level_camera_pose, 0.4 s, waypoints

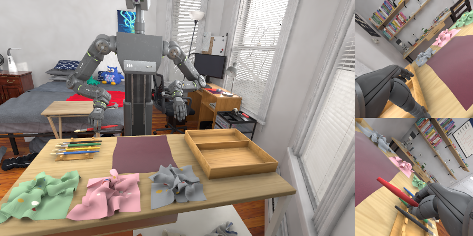R -371 427 816, -6 96 -26, 16 -25 -95, 0, tips 12 38 103, 20 43 105, 5 43 104, -8 34 48, -18 34 44. L 31 371 952, 7 97 -25, -24 26 94, 81, tips 13 10 103, 18 -89 104, 3 -90 105, -11 -90 102, -24 -88 86. Base. Camera 499, 3 37 93, 100 -8 0
R407607454494596474516475405000t500500500i500500500m500500500r500500500l500500500 L508593488507597475476526594081t500500500i500500500m500500500r500500500l500500500 B500500500

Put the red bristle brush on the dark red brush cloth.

R434608457483595474507475403000t502511496i498494497m500495498r500501499l500501500
